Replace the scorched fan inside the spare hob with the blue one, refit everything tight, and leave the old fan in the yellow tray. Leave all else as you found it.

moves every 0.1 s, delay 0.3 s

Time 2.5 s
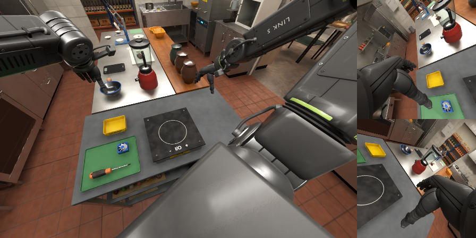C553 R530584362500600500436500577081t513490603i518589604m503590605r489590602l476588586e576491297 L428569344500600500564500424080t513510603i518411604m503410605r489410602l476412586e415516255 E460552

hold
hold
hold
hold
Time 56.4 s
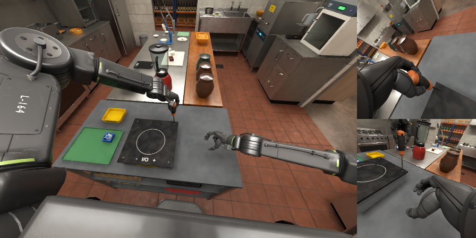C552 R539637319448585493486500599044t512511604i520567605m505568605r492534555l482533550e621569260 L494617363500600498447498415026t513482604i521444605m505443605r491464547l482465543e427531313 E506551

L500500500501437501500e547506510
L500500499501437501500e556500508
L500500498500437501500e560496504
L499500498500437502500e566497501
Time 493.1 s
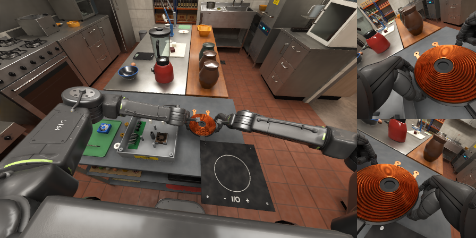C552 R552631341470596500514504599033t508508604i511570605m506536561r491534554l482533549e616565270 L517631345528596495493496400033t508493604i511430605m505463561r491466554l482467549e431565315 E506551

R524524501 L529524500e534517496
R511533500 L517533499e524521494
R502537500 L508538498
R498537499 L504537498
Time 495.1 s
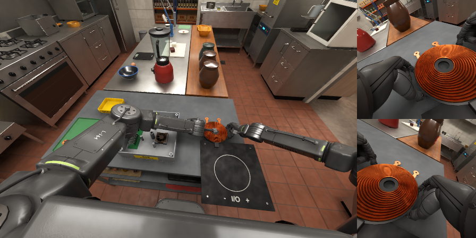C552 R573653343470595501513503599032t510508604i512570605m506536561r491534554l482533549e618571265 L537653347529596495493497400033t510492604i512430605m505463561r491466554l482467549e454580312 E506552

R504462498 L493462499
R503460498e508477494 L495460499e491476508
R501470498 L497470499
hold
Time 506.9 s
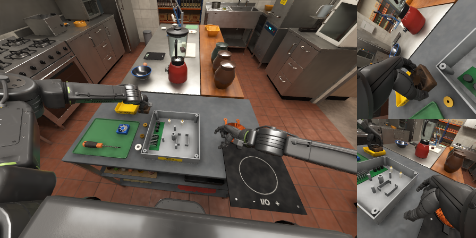C552 R544617314457590498496500600040t513503605i512575605m506536562r491534555l482533550e626560251 L449625372486599501489499401055t513493605i520426605m505426605r491464547l482465542e402548303 E506552

L441510539501491500500e509521507
L442510539501491500500
L451509532501492501500
L470505520
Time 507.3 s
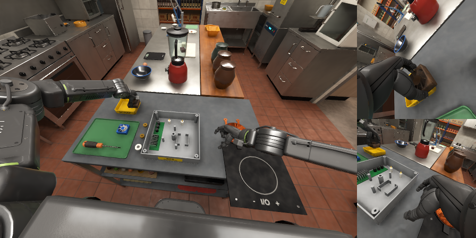C552 R544617314457590498496500600040t513503605i512575605m506536562r491534555l482533550e626560251 L430628385485599500496499400055t513493605i520426605m505426605r491464547l482465542e401549302 E506552

L486502509
hold
hold
hold
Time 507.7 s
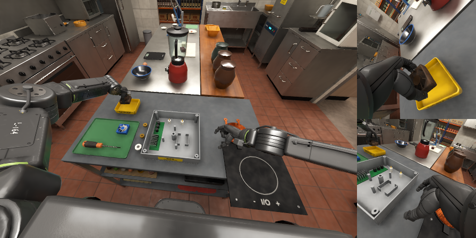C552 R545617314457590498496500600040t513503605i512575605m506536562r491534555l482533550e626559251 L415630395485599499503500400055t512493604i520426605m505426605r491464547l482465542e405555304 E506552

Lt502478497
hold
hold
L502499498
hold
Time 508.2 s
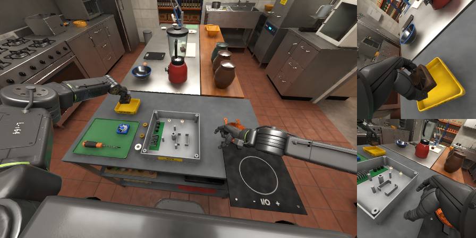C552 R544617314457590498496500600040t513503605i512575605m506536562r491534555l482533550e626559251 L415630395485599500504500400055t512493604i520426605m505426605r491464547l482465542e406556305 E506552

hold
hold
hold
Re500495502 L498512502500508499500
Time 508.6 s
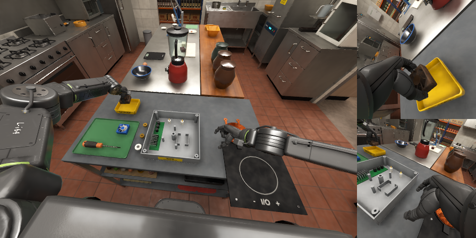C552 R544617314457590498496500600040t513503605i512575605m506536562r491534555l482533550e626559251 L415630395485599500504500400055t513493604i520426605m505426605r491464547l482465542e406556305 E506551

L495525505500514499500
L494535505500514500500
L495537504
L497533501
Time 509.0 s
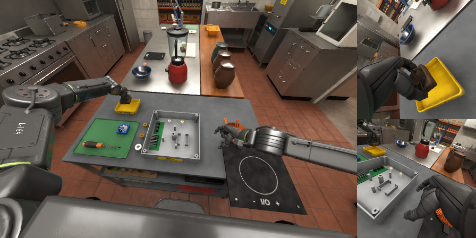C552 R544617314456590498496500600040t513503605i512575605m506536562r491534555l482533550e626560251 L415633396485599500500500400055t513493604i520426605m505426605r491464547l482465542e406557305 E506552

L499527499501501500500
L500520498
L501515498
hold
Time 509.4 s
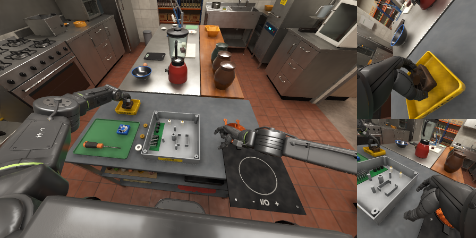C552 R544618314457590498496500600040t513503605i512575605m506536562r491534555l482533550e626560251 L413645397485599501490499401055t513493604i520426605m505426605r491464547l482465542e412567307 E506551

L500504498
hold
hold
hold
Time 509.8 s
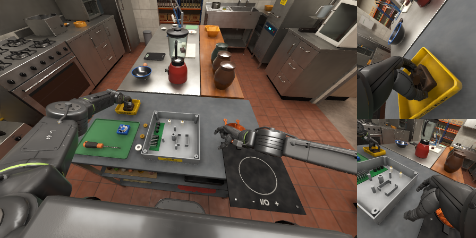C552 R544618314457590498496500600040t513503605i512575605m506536562r491534555l482533550e626560251 L413650398485599501490500401055t513493604i520426605m505426605r491464547l482465542e415573307 E506552

Lt502483499i499507500m499509499
Lt501494500i500502500m500503500
Lt500501500i500499500m500499500
Lt500501500i500499500m500499500
Lt500502500i500498500m500498500
Lt500502500i500498500m500498500
Lt500506500i500495500m500495500r500501501l500501501
L501499498t500505500i500497500m500496500r500500503l501502502
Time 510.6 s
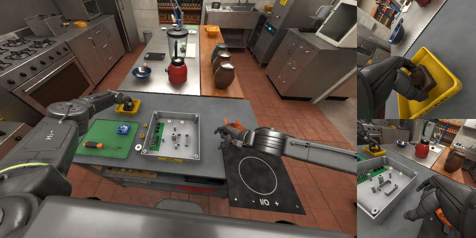C552 R544618314457590498496500600040t513503605i512575605m506536562r491534555l482533550e626560251 L413650398485599502490500401058t513495604i520424605m505424605r491464547l482465542e415573307 E506552

Li500499500m500499500r500502505l500501503
Lt500501500r500501503l501501505
Lm500501500r501502504l500501504
Ll500500503
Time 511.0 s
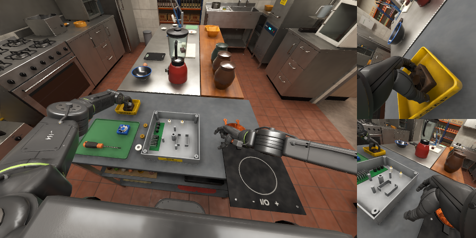C552 R544618314457590498496500600040t513503605i512575605m506536562r491534555l482533550e626560251 L413651398485599502490500401068t513500605i520420605m505420605r491464549l482466544e415573307 E506551

Lr500501503l500500501
Ll500500501
Lr500500502l501501502
Ll500500501
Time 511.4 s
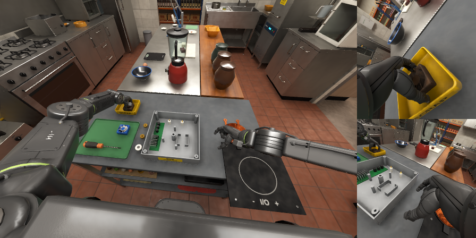C552 R544618314457590498496500600040t513503605i512575605m506536562r491534555l482533550e626560251 L413651398485599502490500401067t513501605i520421605m505421605r492467554l482467548e416573307 E506551

Ll500500501
hold
hold
L500498498
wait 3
L500483498t500505500i500494500m500494500
L501467497t500506500i500493500m500493500
L501455492e472461493
L502454482e466458488
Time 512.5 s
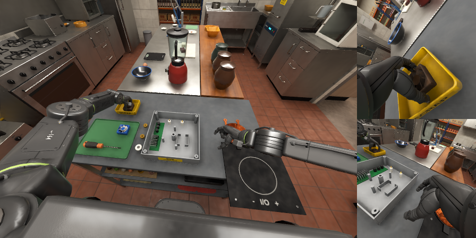C552 R544618314457590498496500600040t513503605i512575605m506536562r491534555l482533550e626560251 L413650398485599502490500401067t513501605i520421605m505421605r492467556l482467550e415573307 E506552

L503466465t500501500e460460479
L505480448
L506492436
L507498431
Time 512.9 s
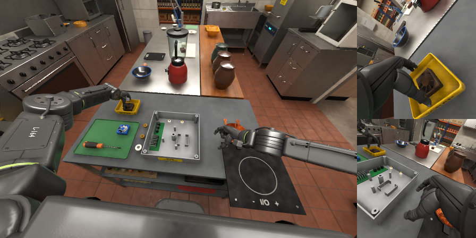C552 R544618314457590498496500600040t513503605i512575605m506536562r491534555l482533550e626560251 L414639396485599502490500401080t513507604i520414605m505414605r492467556l482467550e407563305 E506551

L508500429
L508500429500501499500
L508500429
L507500433
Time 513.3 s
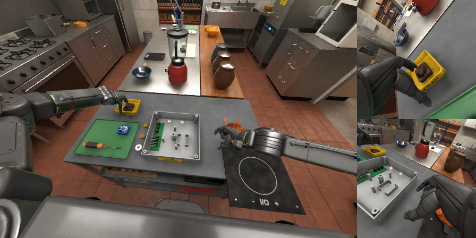C552 R544619314456590498496500600040t513503605i512575605m506536562r491534555l482533550e626560251 L415635379485599502490500400080t512508604i520414605m505414605r492467556l482467550e393555294 E506551

L506500451
L503500472
hold
L501500496
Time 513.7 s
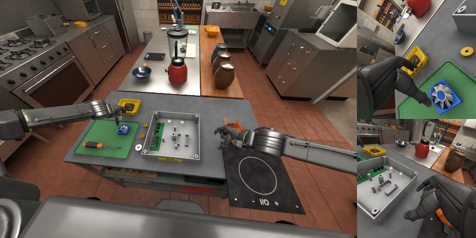C552 R545619314457590498496500600040t513503605i512575605m506536562r491534555l482533550e626560252 L417635357485599503489501401080t512508604i520414605m505414605r492467556l482467550e381555279 E506551

hold
hold
L500510497t500499500i500501500m500501500
L499521497499501500500t500495501i500503501m500503500r500500499e505503510
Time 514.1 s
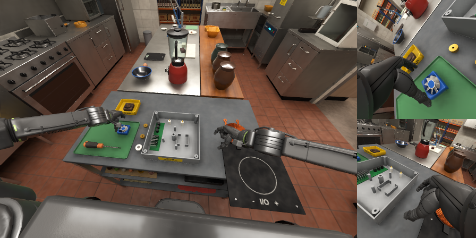C552 R545619314457590498496500600040t513503605i512575605m506536562r491534555l482533550e626560252 L418635350485599502489501401080t512508604i520414605m505414605r492467556l482467550e379556275 E506552

L500528497t500499500i500501500m500501500r500499500
L499527498t500495502i500503501m500503501r500500499
L500523498t500502500i500499500m500499500r499500500
L500519498
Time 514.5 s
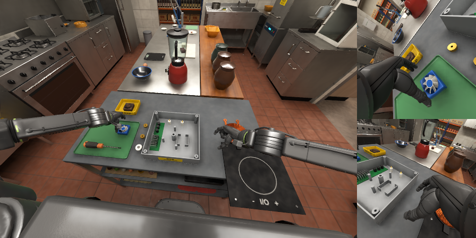C552 R545619314457590498496500600040t513503605i512575605m506536562r491534555l482533550e626560252 L418638350486599502489500401079t512507604i520415605m505415605r492467556l482467550e379556276 E506551

L501517498
L500515499
L500511499
Lr501500500l501500500
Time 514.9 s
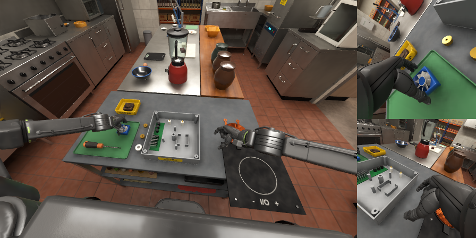C552 R545618314457590498496500600040t513503605i512575605m506536562r491534555l482533550e626560251 L418646349486599501488499401077t513505605i520415606m505416605r491467555l482467550e381558279 E506551

hold
hold
hold
hold
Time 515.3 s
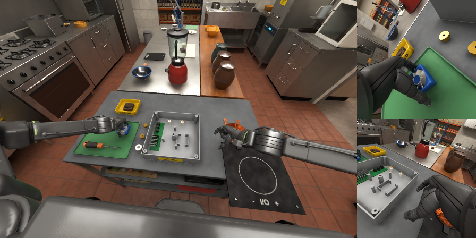C552 R545618314457590498496500600040t513503605i512575605m506536562r491534555l482533550e626560252 L418650350486599501488499401079t512507604i520415606m505415605r491467555l482467550e382560280 E506552

hold
hold
L500500500
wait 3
Lt500497500m500503500
Lt500491500i500506500m500508500
Lt500488500i500510500m500512500
Lt500489500i500509499m500512500
Lt500490500i500508499m500510500
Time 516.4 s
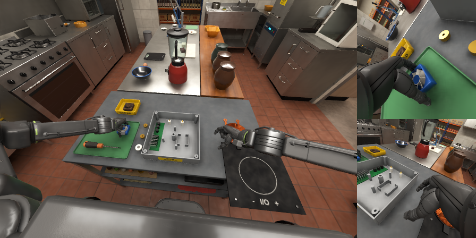C552 R545618314457590498496500600040t513503605i512575605m506536562r491534555l482533550e626560252 L418650350486599501488500401077t513505605i520415606m505416605r492466555l482467550e382560280 E506551

Lt500499500i500499500m500501500
Lt500491500i500500501m500503500l500500499
Lt501482499i499504501m500507499r500500498l500500498
Lt501477497i499509500m500511498
Lt501479498r500500497l501500498
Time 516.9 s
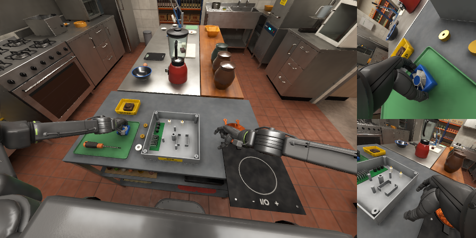C552 R545618314457590498496500600040t513503605i512575605m506536562r491534555l482533550e626560252 L418650350486599501488499401057t513496605i520426605m505427605r492466555l482467550e382560280 E506552

Li500510500m500513498l501500498
Lt500479497r500500498
Lr500500498l500500498
Lr500500498l500500498
hold
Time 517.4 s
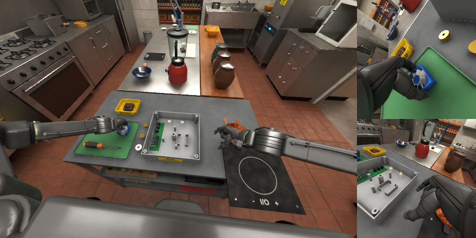C552 R545618314457590498496500600040t513503605i512575605m506536562r491534555l482533550e626560252 L418650350486599501488499401055t513493605i520425606m505426605r492467552l483467547e383560280 E506551

L500497499r499500498l500500498
L500488499
L501477499
L501463499
L501453499r500499499l500499499
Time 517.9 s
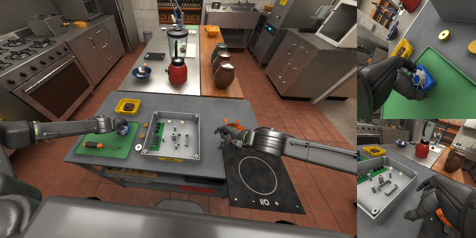C552 R545618314457590498496500600040t513503605i512575605m506536562r491534555l482533550e626560252 L418650350486599501488499401055t513493605i520425606m505426605r492467550l483467545e382560280 E506552

L504448498
L511449497
L528461494e500489502
L546475490e508492517
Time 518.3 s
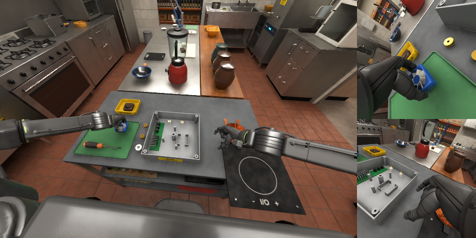C552 R545618314457590498496500600040t513503605i512575605m506536562r491534555l482533550e626560251 L418641350486599501488500401055t513493605i520425606m505426605r492467549l482467544e380557276 E506551

L561488487500501501500r500499499l500499500e516494531
L568495485
L572498484
L574499484
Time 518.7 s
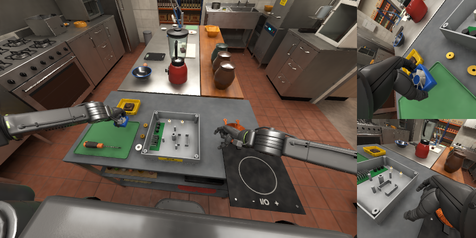C552 R545618314457590498496500600040t513503605i512575605m506536562r491534555l482533550e626560252 L425627349486599501488500401055t513493605i520425606m505426605r492466548l482466543e379553276 E506551

L574499484e542503550
L574499483r500499500
L574499483e554504548
L574499483500501499500e563496547
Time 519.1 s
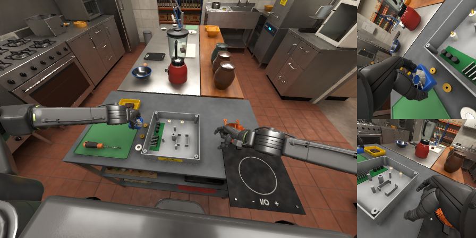C552 R544618314457590498496500600040t513503605i512575605m506536562r491534555l482533550e626560252 L447626344484599501488500401055t513493605i520425606m506426605r492465547l482465543e388553289 E506551

L574499483e572487546
L574499483e583476541
Re500501500 L573499483e588472533
L571500484e590470524
